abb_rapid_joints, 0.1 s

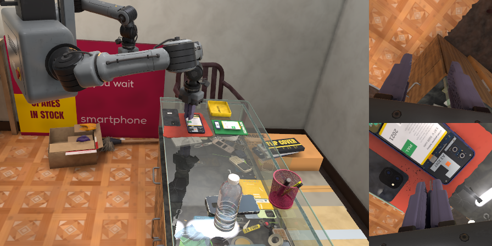R joints 110 38 -118 96 -73 14 -55, 520 -246 1031, 0 0 -100, 37 -93 0, 9. L joints 107 46 -106 107 -84 10 60, 472 251 1061, 0 0 -100, 100 0 0, 50. Torso joints 461. Base. Camera -260 -1246 1723, 52 69 -50, 82 -56 9
T_ROB_R: MoveAbsJ [109.9,38.1,-117.6,96.1,-73.4,13.8,-55.2], vmax, fine, tool0;
T_ROB_R: g_MoveTo 9.1;
T_ROB_L: MoveAbsJ [107.3,46.0,-105.5,107.2,-83.8,10.5,60.3], vmax, fine, tool0;
T_ROB_L: g_MoveTo 50.3;
Set_torso [460.8];
Set_base [0.0,0.0,0.0];

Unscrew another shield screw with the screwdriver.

T_ROB_R: MoveAbsJ [110.7,38.3,-118.8,96.4,-72.7,14.1,-27.3], vmax, fine, tool0;
T_ROB_R: g_MoveTo 0.0;
Set_base [-0.1,0.0,0.0];
